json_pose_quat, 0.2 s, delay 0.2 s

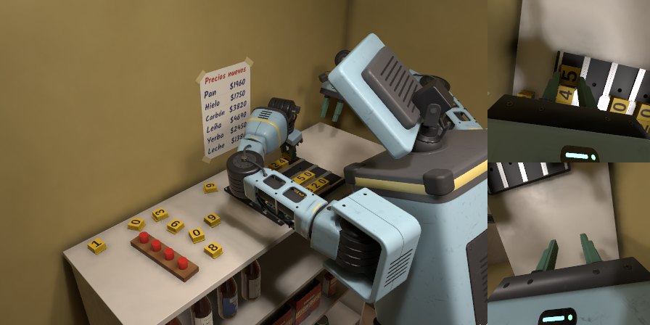R 614 -254 114, -5 34 -94, 99 13 0, 44. L 582 -28 51, 17 -34 -93, -98 -13 -13, 33. Base. Camera -335 820 766, 70 -50 -52, -59 -81 -1
{"right": {"position": [0.614, -0.254, 0.114], "rotation": [0.131, -0.651, -0.739, -0.113], "gripper": 0.044}, "left": {"position": [0.582, -0.028, 0.051], "rotation": [0.072, 0.731, -0.655, 0.177], "gripper": 0.033}, "base": [0.000, 0.000, 0.000]}

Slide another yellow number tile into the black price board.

{"right": {"position": [0.614, -0.253, 0.113]}, "left": {"position": [0.582, -0.028, 0.045], "rotation": [0.067, 0.731, -0.655, 0.177], "gripper": 0.025}}
